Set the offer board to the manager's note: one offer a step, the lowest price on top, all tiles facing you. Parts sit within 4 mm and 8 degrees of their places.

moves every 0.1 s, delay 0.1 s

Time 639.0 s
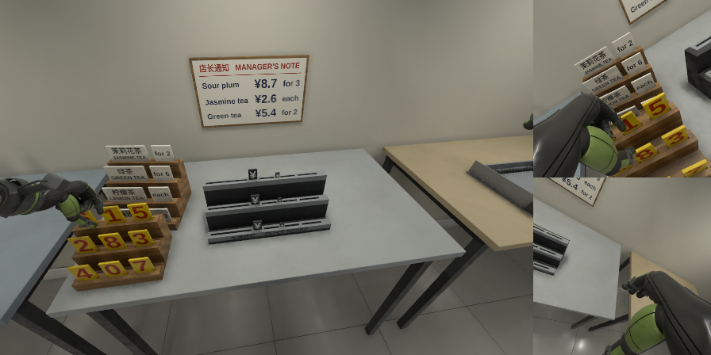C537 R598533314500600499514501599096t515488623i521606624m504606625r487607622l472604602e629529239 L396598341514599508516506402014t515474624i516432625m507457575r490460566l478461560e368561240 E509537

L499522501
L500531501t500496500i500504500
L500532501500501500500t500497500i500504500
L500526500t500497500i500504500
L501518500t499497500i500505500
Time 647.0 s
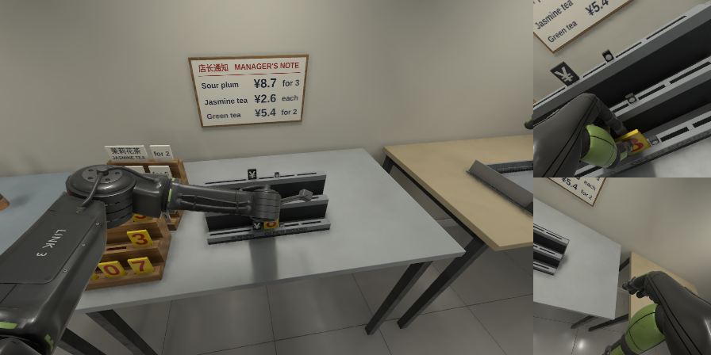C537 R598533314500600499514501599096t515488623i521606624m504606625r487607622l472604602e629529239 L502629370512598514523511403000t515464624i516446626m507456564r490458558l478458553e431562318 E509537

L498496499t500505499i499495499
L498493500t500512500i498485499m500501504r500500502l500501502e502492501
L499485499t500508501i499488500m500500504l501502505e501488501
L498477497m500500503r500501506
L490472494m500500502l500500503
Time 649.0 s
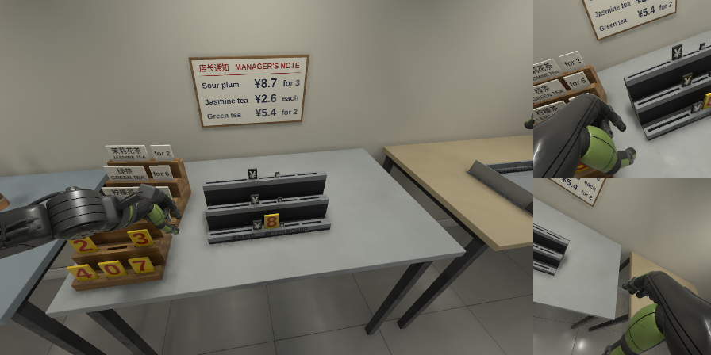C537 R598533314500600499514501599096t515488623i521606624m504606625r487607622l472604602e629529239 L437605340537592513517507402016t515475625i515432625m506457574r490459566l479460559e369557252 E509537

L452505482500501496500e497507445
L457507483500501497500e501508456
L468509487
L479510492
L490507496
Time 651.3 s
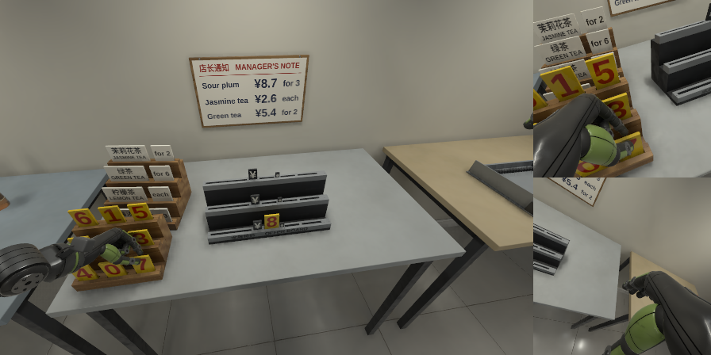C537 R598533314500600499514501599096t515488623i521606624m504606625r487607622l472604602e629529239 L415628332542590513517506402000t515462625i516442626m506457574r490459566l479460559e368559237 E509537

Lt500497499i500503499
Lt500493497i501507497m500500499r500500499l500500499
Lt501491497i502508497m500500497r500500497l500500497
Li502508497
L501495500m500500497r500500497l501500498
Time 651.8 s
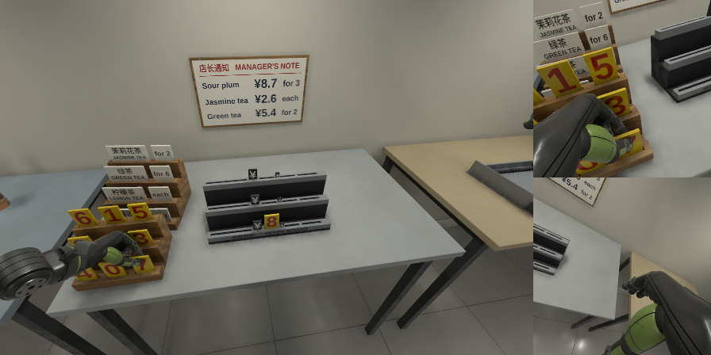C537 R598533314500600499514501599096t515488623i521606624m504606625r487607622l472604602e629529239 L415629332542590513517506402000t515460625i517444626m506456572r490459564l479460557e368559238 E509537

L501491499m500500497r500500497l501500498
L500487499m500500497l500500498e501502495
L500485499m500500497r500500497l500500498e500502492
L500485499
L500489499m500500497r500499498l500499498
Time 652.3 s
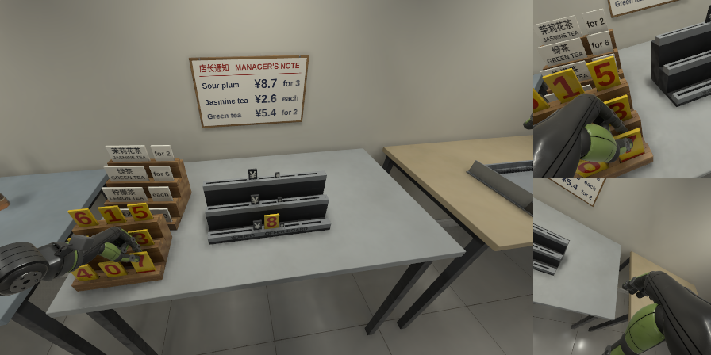C537 R598533314500600499514501599096t515488623i521606624m504606625r487607622l472604602e629529239 L415623332542590513517506402000t515460625i517444626m506456567r490460560l479460554e368559235 E509537

L500493500
hold
Li500508498m500499499r500499499l500499499
hold
L501497499
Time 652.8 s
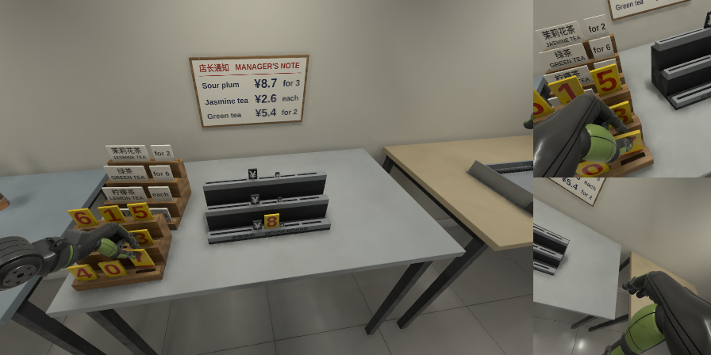C537 R598533314500600499514501599096t515488623i521606624m504606625r487607622l472604602e629529239 L415621332542590513517506402000t515460625i516444626m506456565r490458558l478459552e368559235 E509537

L502486499
L505473500
L515463503
L526459506
L537464510499500501500
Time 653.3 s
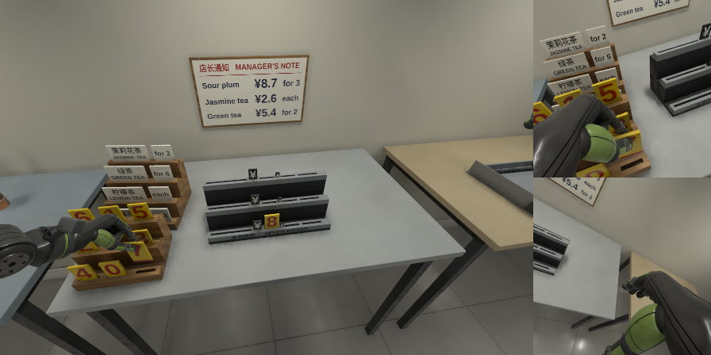C537 R598533314500600499514501599096t515488623i521606624m504606625r487607622l472604602e630529240 L419609333542590513517506402000t515460625i516444626m506455564r490458558l478458552e368559236 E509537

L544471513499499501500
L548479515
L550484515499499499500
L552488516499499499500
L552491517500498500500e520485561
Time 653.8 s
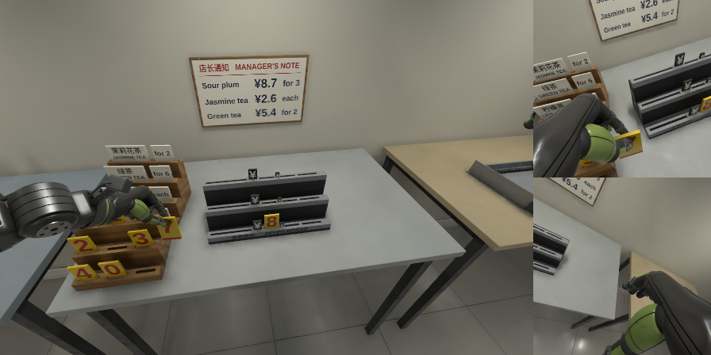C537 R598533314500600499514501599096t515488623i521606624m504606625r487607622l472604602e629529239 L444597341542590511518504402000t515460625i516444626m506455564r490458558l478458552e371555263 E509537

L551494517500498500500
L551495517
L552498517499499499500
L551498518499499499500
L551499518499498500500e544491547
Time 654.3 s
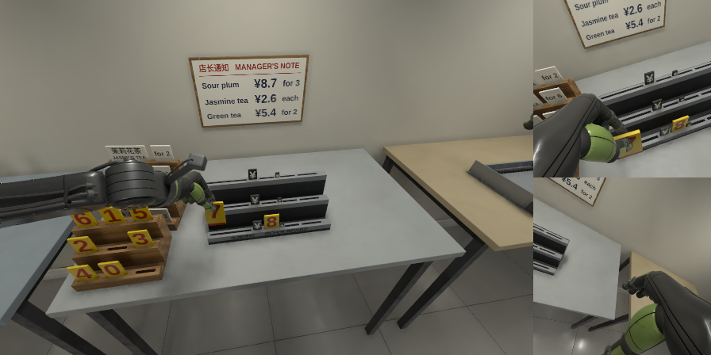C537 R598533314500600499515501599096t515488623i521606624m504606625r487607622l472604602e629529239 L471595351542590511521503402000t515460625i516444626m506455564r490458558l478458552e387549293 E509537

L551500519
L550501520500499500500
L549502520499499499500
L549504520t502491497e549500527
L548508521500499499500e550502523
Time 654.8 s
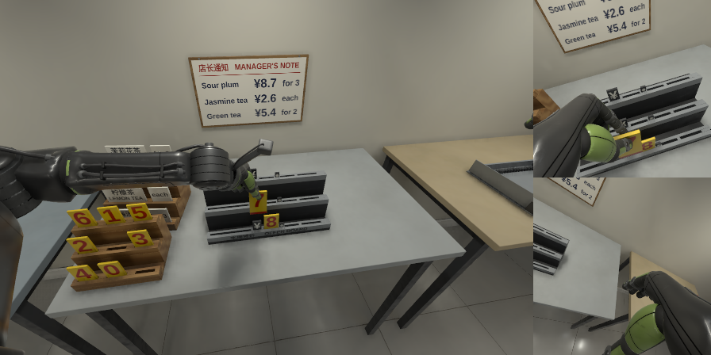C537 R598533314500600499515501599096t515488623i521606624m504606625r487607622l472604602e629529239 L498596362542590510523501403000t515460625i516444626m506455564r490458558l478458552e413547312 E509537

L544514520500498500500e549507519
L538522518e545515515
L526532513e532518509
L514539508
L505535503500500499500
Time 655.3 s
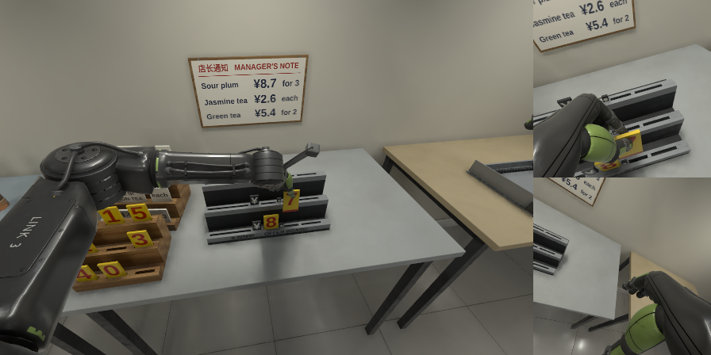C537 R598533314500600499515501599096t515488623i521606624m504606625r487607622l472604602e628529239 L518608372541591511524500403000t515460625i516444626m506455564r490458558l478458552e432554319 E509537

L500524500
L498513499
L499504499
hold
hold
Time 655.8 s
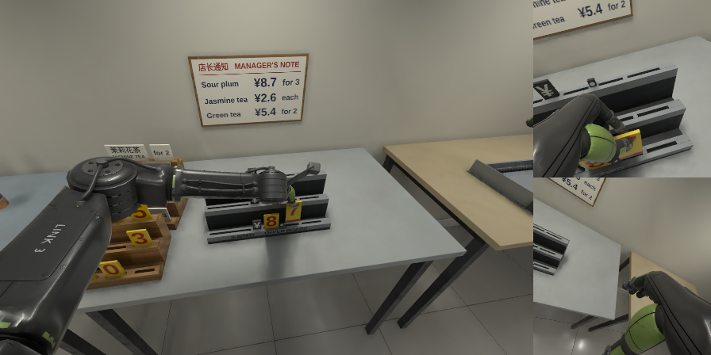C537 R598532313500600499514501599096t515488623i521606624m504606625r487607622l472604602e629528239 L520617372542590511524500403000t515460625i516444626m506455564r490458558l478458552e433558319 E509537

hold
hold
L497498499
L497498499
hold
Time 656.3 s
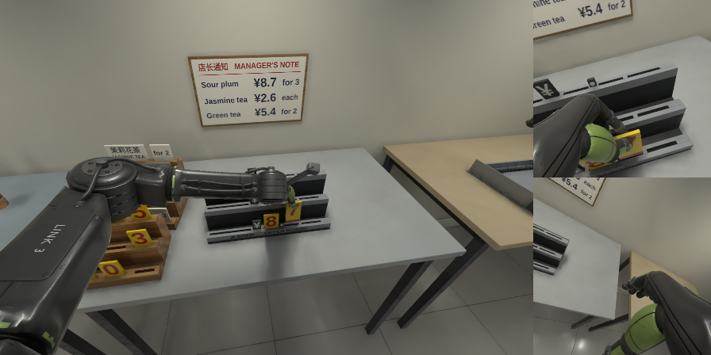C537 R598532314500600499515501599096t515488623i521606624m504606625r487607622l472604602e629528239 L519617372542590511525500403000t515460625i516444626m506455564r490458558l478458552e433558319 E509537

L498499499
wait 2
L500506498504500501500
L500512498507501501500
L500512498
L499507499502500500500
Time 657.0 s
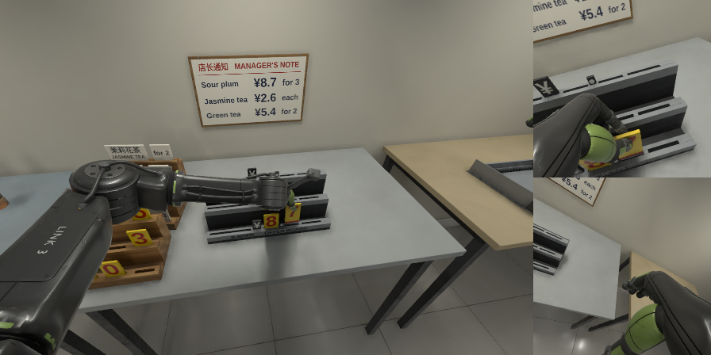C537 R598532314500600499514501599096t515488623i521606624m504606625r487607622l472604602e629528239 L519621372541590515524506403000t515460625i516444626m506455564r490458558l478458552e433561319 E509537

L499506499
L499507499e503501500
L499508499
L499509499
L498510499
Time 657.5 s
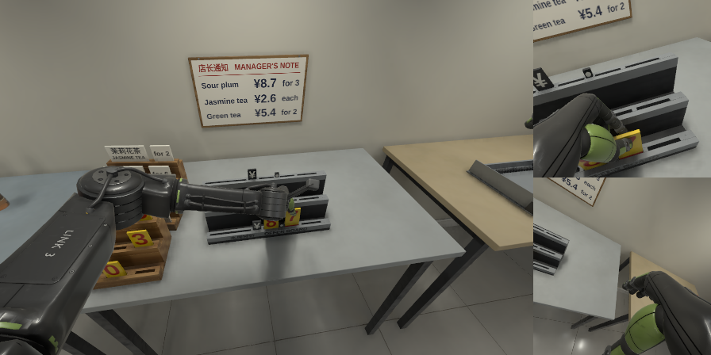C537 R598533314500600499514501599096t515488623i521606624m504606625r487607622l472604602e629529239 L519626372541590516524507403000t515460625i516444626m506455564r490458558l478458552e434564319 E509537

L499507500
L499503499
hold
L499500499
hold
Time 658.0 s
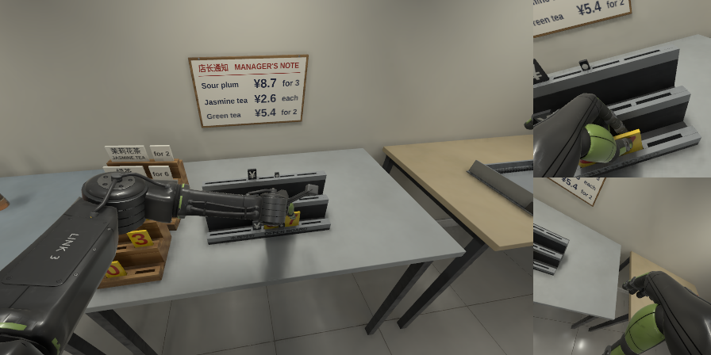C537 R598533314500600499514501599096t515488623i521606624m504606625r487607622l472604602e629529239 L519629372541590516524507403000t515460625i516444626m506455564r490458558l478458552e435566319 E509537

Lt502494498i501506498
L499500498t500498499i500502499
Lt500501500i500499500
L499499498t500503500i500497500
L499498499t500505500i499495500
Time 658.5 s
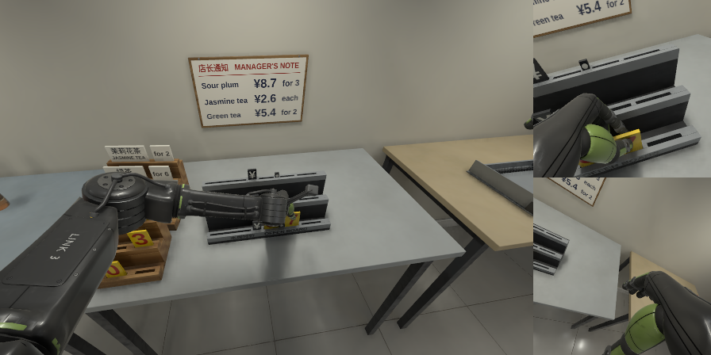C537 R598533314500600499514501599096t515488623i521606624m504606625r487607622l472604602e629529239 L519629372541590516524507403000t515461625i516442626m506455564r490458558l478458552e434566319 E509537

L499496499t500515499i499487499m500500502r500500502l500501501
L499492499t500512500i499491500m500501507l501503503
L499484499t500507500r500502506l500501503
L496475499m500499504l500500502
L487470498m500500502r500501505l500500502e486481499
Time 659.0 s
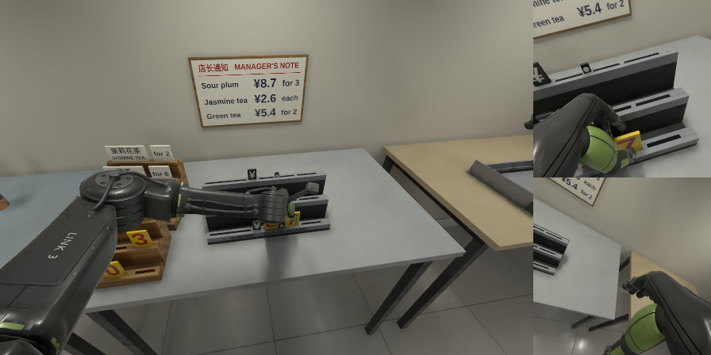C537 R598533314500600499514501599096t515488623i521606624m504606625r487607622l472604602e629529239 L519625372541590516524507403016t515475625i515431626m506456571r490460562l478460555e433563319 E509537

L476469496500501501500m500500502r500500502e478478497
L463472495499501503500m500501503r500500502l500500502e468479493
Re500499500 L454476494499501504500m500500502e462481489
L449478494499501504500l501500502e460481485
L448483493499501504500
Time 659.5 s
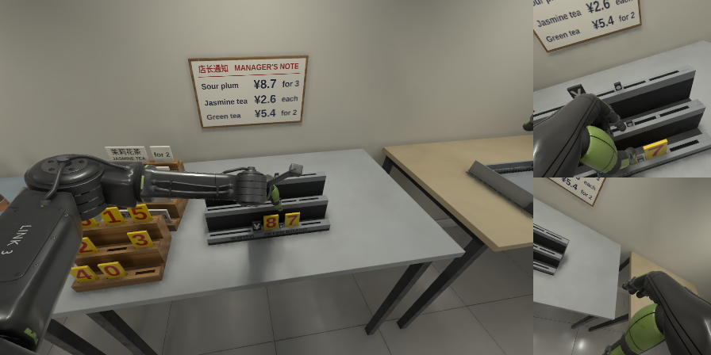C537 R598533314500600499515501599096t515488623i521606624m504606625r487607622l472604602e629529238 L502611370537592515523507403016t515475625i515431626m506457574r490460566l478460558e415552314 E509537

L448484493499501505500
L449485494499501505500l500500501
L448486494498501505500e465490475
L448486493498501505500e465491472
L448485493499501505500e467493470
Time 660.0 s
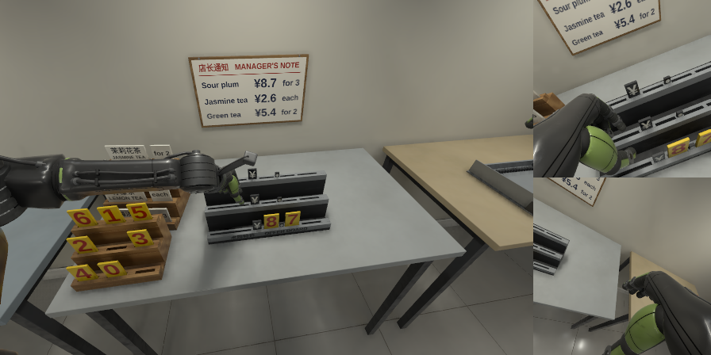C537 R598533314500600499514501599096t515488623i521606624m504606625r487607622l472604602e629529239 L474603366529595512520507402016t515475625i515431626m506456574r490460566l479461559e395547300 E509537

L448486492499501505500e470496469
L448486492499501505500
L448485492499501505500
L449484492499501505500
L449484491499501505500
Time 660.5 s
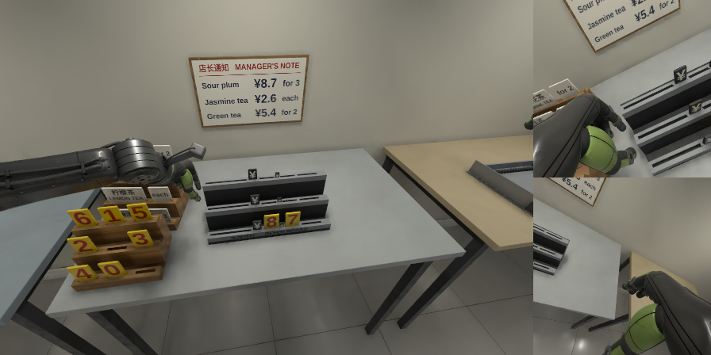C537 R598533314500600499514501599096t515488623i521606624m504606625r487607622l472604602e629529239 L447595362521597510518507402016t515475625i515431626m506456574r490460566l479461559e380547282 E509537

L449484491499501505500
L449484491499500504500
L451483492499500503500
L454485492
L464489493
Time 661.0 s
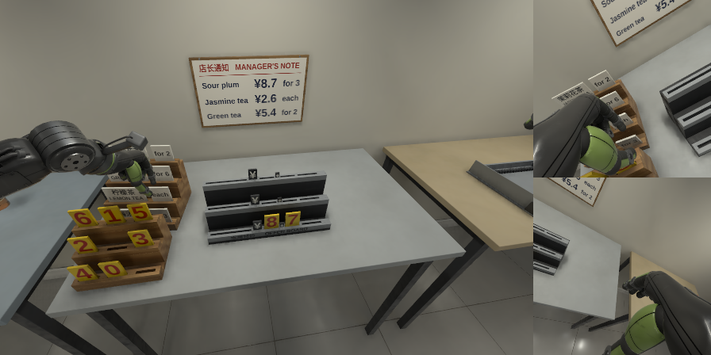C537 R598533314500600499514501599096t515488623i521606624m504606625r487607622l472604602e629529239 L420587358515599509517506402016t515475625i515431626m506456574r490460566l479461559e372551265 E509537

L475494495500500501500
L487497497
hold
hold
hold
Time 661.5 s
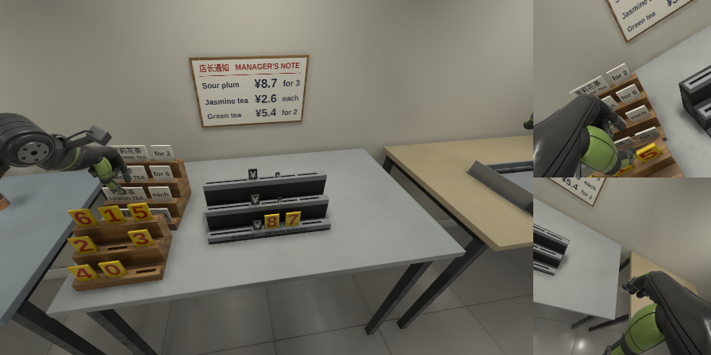C537 R598533314500600499514501599096t515488623i521606624m504606625r487607622l472604602e629529239 L410585356514599508517506402016t515475625i515431626m506456574r490460566l479461559e371553261 E509537

hold
hold
L501499498
L502499498
hold
hold
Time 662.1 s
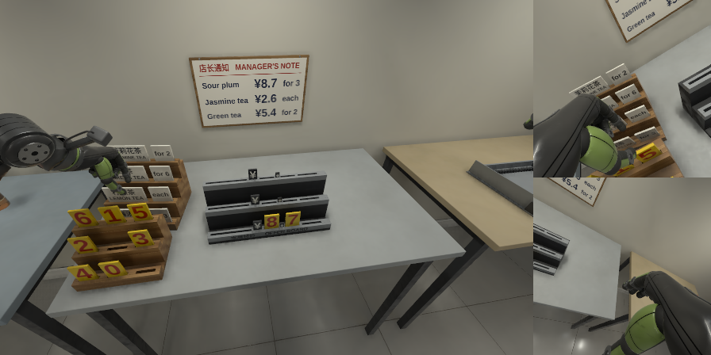C537 R598533314500600499514501599096t515488623i521606624m504606625r487607622l472604602e629529239 L411585356514599508517506402016t515475625i515431626m506456574r490460566l479461559e371553261 E509537

hold
L501510500500501500500t500494500i500507500
L502522500
L502531500t500494500i501508500
L502532500t500495500i501507500
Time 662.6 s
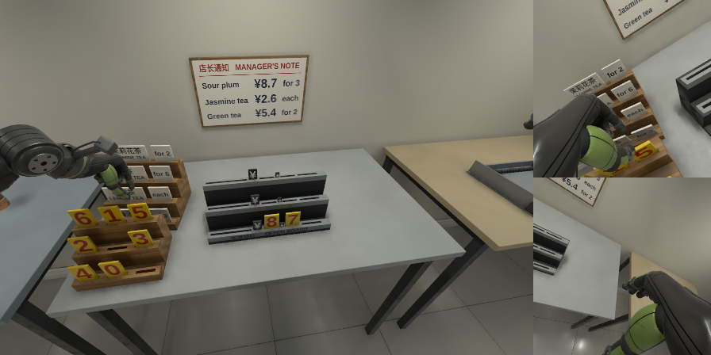C537 R598533314500600499514501599096t515488623i521606624m504606625r487607622l472604602e629529239 L411594357514599508516506401007t515469625i515438626m506456574r490460566l479461559e370554261 E509537

L501527499t500495500i501507500
L501520498t500495500i501507500
L500511499t500495500i501507499
L500505499t500494500
L500502499t500495498i501506498r500500499
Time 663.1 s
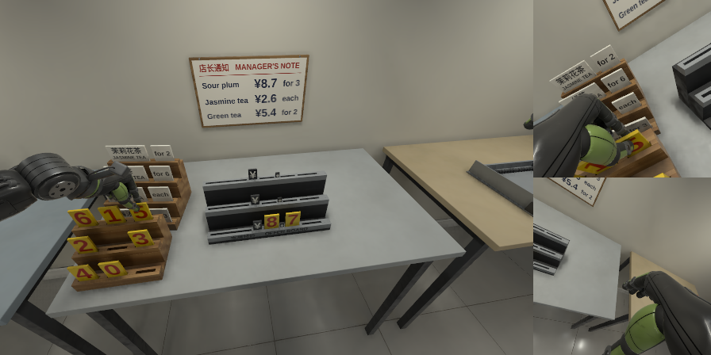C537 R598533314500600499514501599096t515488623i521606624m504606625r487607622l472604602e629529239 L412603357514599508516506401000t515464625i516446626m506456574r490460566l479461559e370555261 E509537

Lt500492497i501509497m500500497r500500497l500500498
Lt501492497
L500499499t501492497m500500497r500500497l501500497
L500496499m500500497r500500497
L500492498m500500497r500500497l501499498
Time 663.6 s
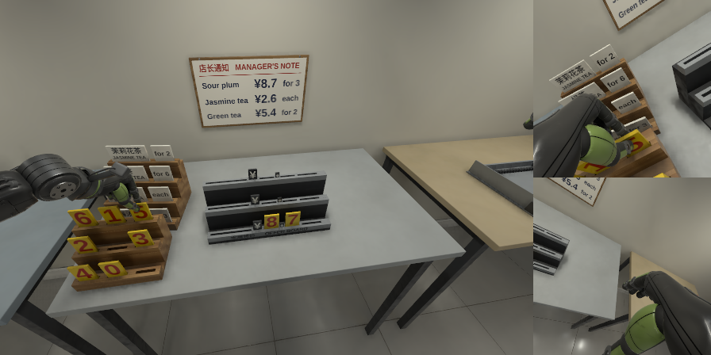C537 R598533314500600499514501599096t515488623i521606624m504606625r487607622l472604602e629529239 L412603357514599508516506401000t515464624i516447626m506456570r490460562l479461556e370555261 E509537

L500486499m500500497r500500497l500500498
L500483499
L500484499m500500497r500499498l500500498
L501488498
hold
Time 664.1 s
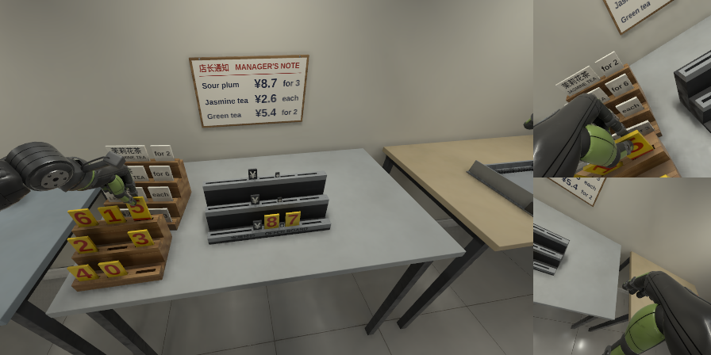C537 R598533314500600499514501599096t515488623i521606624m504606625r487607622l472604602e629529239 L412597356514599508516506401000t515464624i516447626m506456566r491459559l479460553e370554261 E509537

L500497499m500499499r499499499l500499499
hold
hold
L505491501
L511483503
L524479507
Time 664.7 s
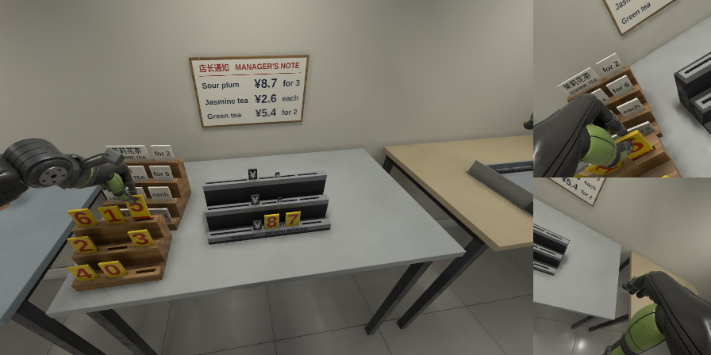C537 R598533314500600499514501599096t515488623i521606624m504606625r487607622l472604602e630529239 L413594357514599508516506401000t515464624i516447626m506455565r490459558l478459552e371553263 E509537

L535479511501499500500
L543482513
L547487513501499500500
L549491514501499500500
L550494513501499500500e525486538
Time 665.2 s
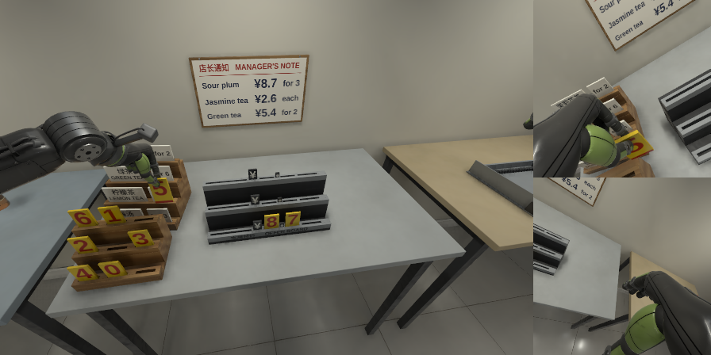C537 R598533314500600499514501599096t515488623i521606624m504606625r487607622l472604602e629529239 L433586364514599510517507402000t515464624i516447626m506455565r490459558l478459552e379548281 E509537

L550496513501499500500e529486538
L550498513502499500500e532489537
R500499498 L549500512e535490535
L550502512501499500500
L549503512501499500500
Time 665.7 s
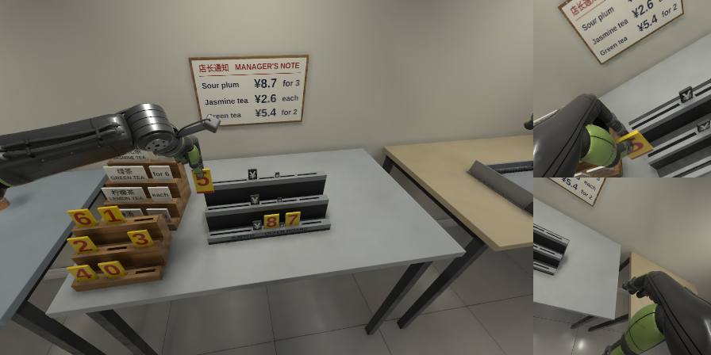C537 R598533314500600499515501599096t515488623i521606624m504606625r487607622l472604602e629529239 L460585372513598511519509402000t515464624i516447626m506455565r490459558l478459552e396541300 E509537

L549505512501499500500
L548506512502499500500
L549508511e546499524
L548510511501499499500
L544513510
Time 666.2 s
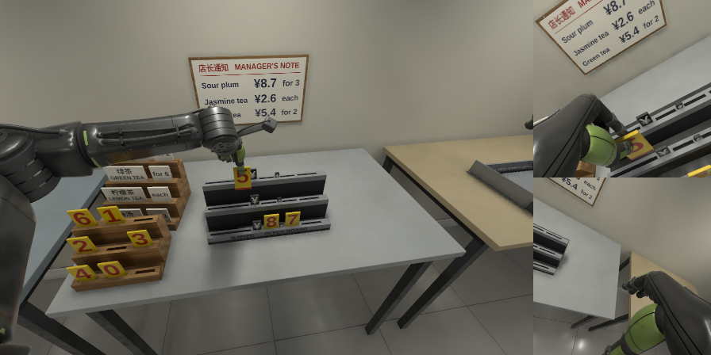C537 R598533313500600499514501599096t515488623i521606624m504606625r487607622l472604602e629529238 L487589379513598513520510403000t515464624i516447626m506455565r490459558l478459552e419541314 E509537

L534518508
L522521505501500500500
L510522502
L502519500
L498511499
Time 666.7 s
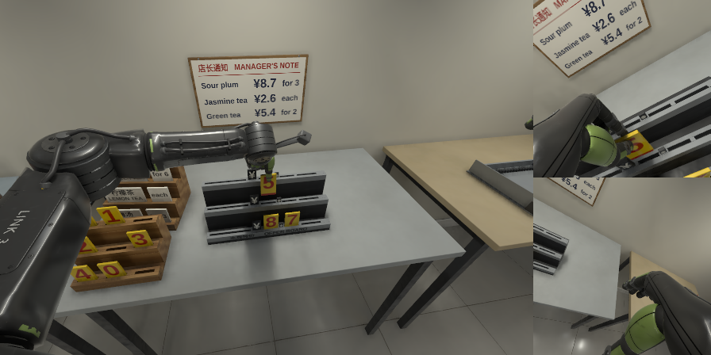C537 R598533313500600499515501599096t515488623i521606624m504606625r487607622l472604602e629529238 L500600382513598514521511403000t515464624i516447626m506455565r490459558l478459552e429548318 E509537

hold
L499499499
hold
L499500499
L499505499e504499501
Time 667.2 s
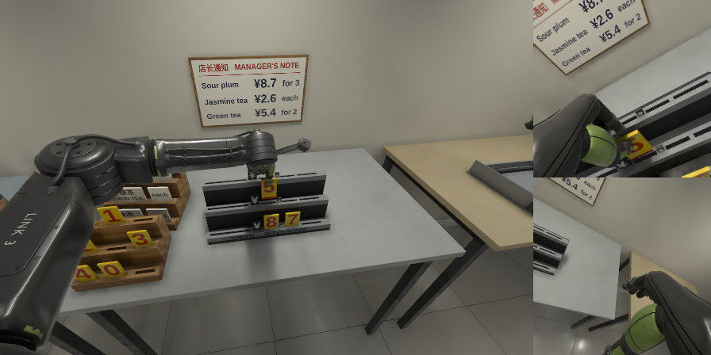C537 R598533313500600499514501599096t515488623i521606624m504606625r487607622l472604602e629529238 L501602383513598514521511403000t515464624i516447626m506455565r490459558l478459552e429548318 E509537

L498511499e503502501
L498509499501500501500e503504501
L499505499
L499505499500500500500
L499506499
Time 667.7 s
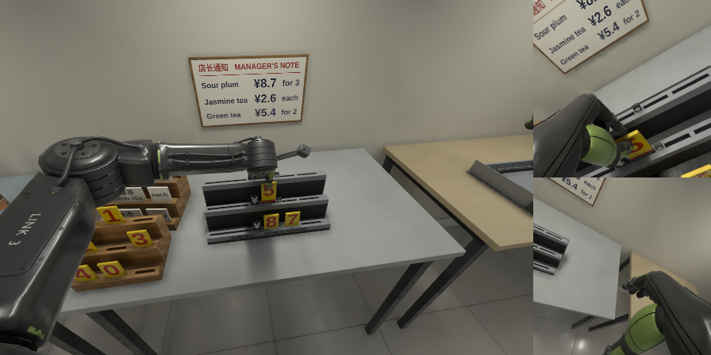C537 R598533313500600499514501599096t515488623i521606624m504606625r487607622l472604602e629529238 L501606383512598515521512403000t515464624i516447626m506455565r490459558l478459552e430549318 E509537

L499508499
L499509499
L498509499
L499508499
L499504499
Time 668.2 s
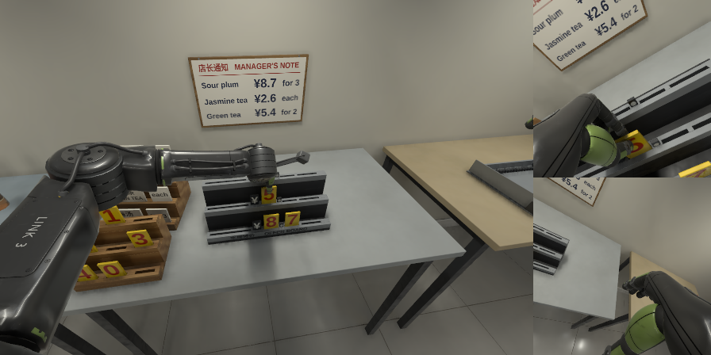C537 R598533313500600499514501599096t515488623i521606624m504606625r487607622l472604602e629529238 L500611383512598514521511403000t515464624i516447626m506455565r490459558l478459552e431552318 E509537

hold
hold
hold
hold
L498500499
hold
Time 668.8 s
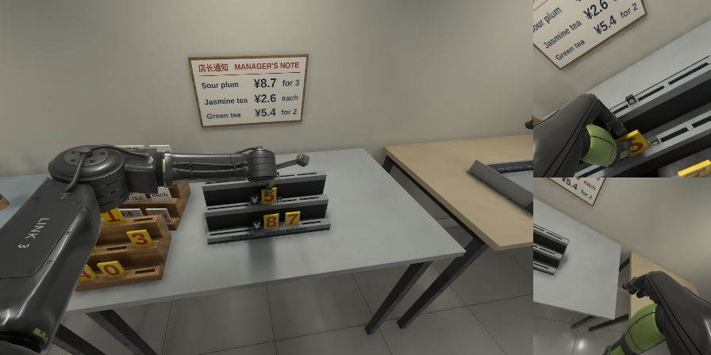C537 R598533313500600499514501599096t515488623i521606624m504606625r487607622l472604602e629529238 L500612383512598514521512403000t515463624i516447626m506455565r490459558l478459552e430553318 E509537

L498500499
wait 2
Lt501496499i500504499
L498499498t499500500i500501500
Lt500502500i500498500
L499498499t500504500i500496500
L499497499t500510500i498487499m500501502r500500502l500500502
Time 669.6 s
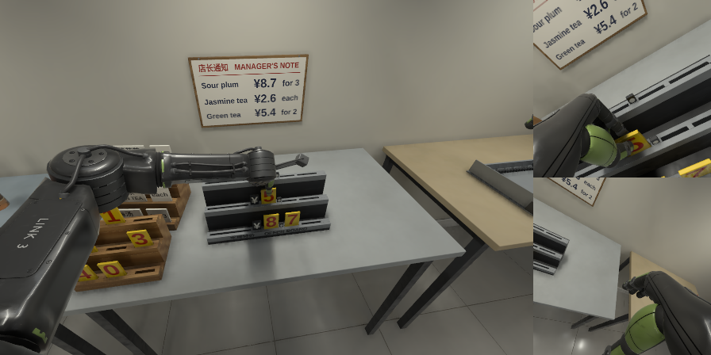C537 R598533313500600499514501599096t515488623i521606624m504606625r487607622l472604602e629529239 L500612382512598514521511403000t515466625i516447626m506455565r490459558l478459552e430553318 E509537

L499493499t500514499i498480498m500501505r500500503l500500503
L499484499t500507500i498485499m500502505r500500504l500501503
L497476498t500501500i500495500m500502504r500500504l500500503
L490474494i500502500m500501503l500500502e491485497
L480477489t500498500r500500502l500500502
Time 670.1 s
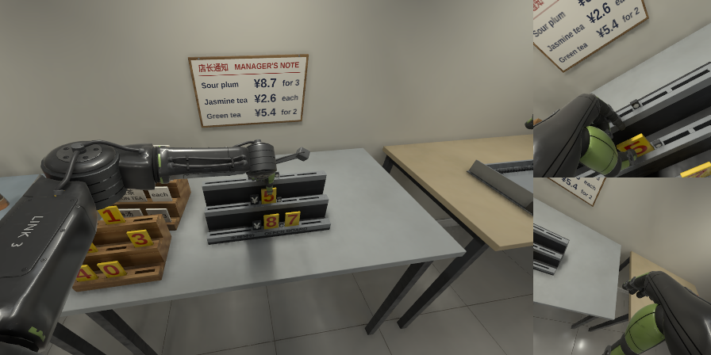C537 R598533313500600499514501599096t515488623i521606624m504606625r487607622l472604602e629529238 L500605382512598514521512403017t515476624i515430626m507458570r490459563l478459557e428548317 E509537

L466482482i500502500m500500502r500500502
L457486477499500501500m500499502
L453490475r500501501
L452493475499501501500r500501501l501501501e456496477
L452496475499501502500m500499501e458495474
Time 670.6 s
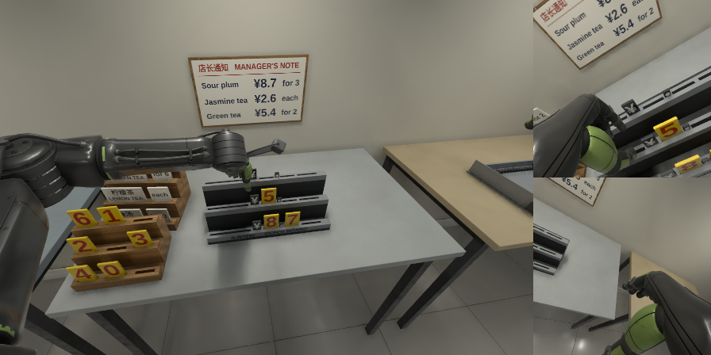C537 R598533313500600499514501599096t515488623i521606624m504606625r487607622l472604602e629529238 L480597372511598514521511403015t515475624i515432626m507457573r490459565l478460558e406545308 E509537

L452497475
L451499475498500502500
L452500476498500502500
L452501477498501502500
L451502477499501502500
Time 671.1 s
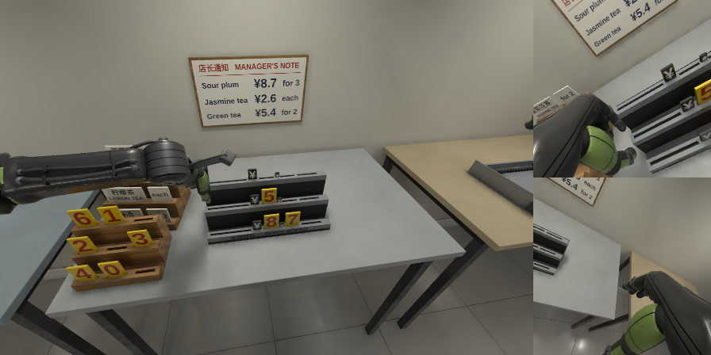C537 R598533314500600499514501599096t515488623i521606624m504606625r487607622l472604602e629529239 L455597359508599512520510402015t515474624i515432626m507457574r490460566l478461559e385547290 E509537

L451503477499501502500
L452503478499500502500
L452504478499500502500
L452505479498501502500
L452506479498501502500
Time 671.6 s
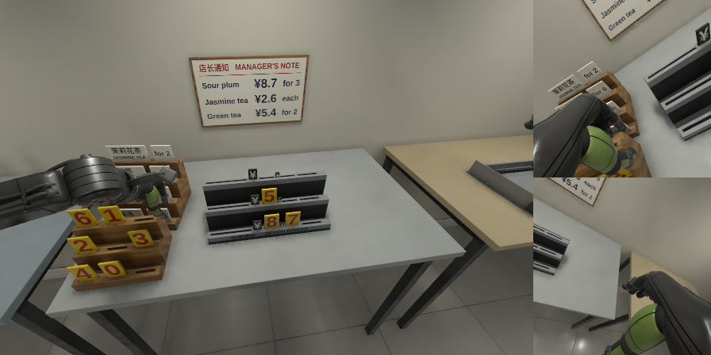C537 R598533314500600499514501599096t515488623i521606624m504606625r487607622l472604602e629529239 L429599347505599510518509402015t515474624i515432626m507457574r490460566l478461559e371554264 E509537

L452506479499500502500
L451507479499500502500
L452507479499501502500e497514453
L452508479499501502500e500516456
L453508480499501502500e502513459
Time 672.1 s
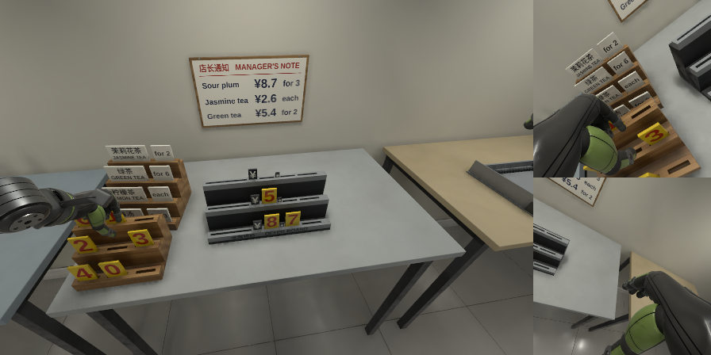C537 R598533314500600499514501599096t515488623i521606624m504606625r487607622l472604602e629529239 L403603336502600508517507402015t515474624i515432626m507457574r490460566l478461559e368561238 E509537

L454510480499500502500e504509464
L458510482499500502500e505508471
L468510486e504505478
L479509491e503503487
L490506495e502502494
